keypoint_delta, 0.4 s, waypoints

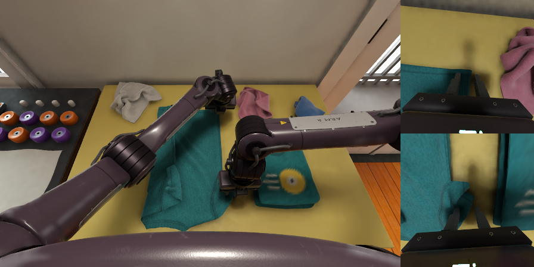R 107 613 188, 0 100 0, 100 0 6, 36. L 73 611 526, 0 93 38, 100 0 0, 32. Base. Head 0 56. Camera 1418, 0 83 55, 100 0 0

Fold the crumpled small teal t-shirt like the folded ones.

R501506500504499500495500500 L500505500 B500500500
